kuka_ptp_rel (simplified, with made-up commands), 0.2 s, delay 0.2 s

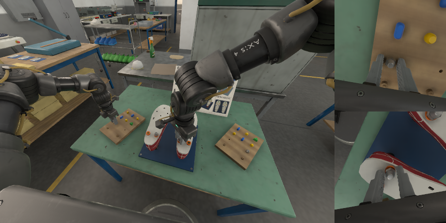R joints 127 -5 -120 116 -45 20 -100, 394 1 171, 0 0 -100, 77 64 0, 24. L joints 100 48 -124 87 -64 8 -77, 540 433 30, 0 0 -100, -44 -90 0, 25. Torso joints 676. Base. Camera 131 13 594, 70 12 -71, 16 -99 0

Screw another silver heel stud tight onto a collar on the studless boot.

R: PTP_REL {A1 0.55, A2 -0.43, A3 -0.83, A4 -0.06, A5 1.20, A6 0.14, A7 -7.66}
R: GRIP(3.0)
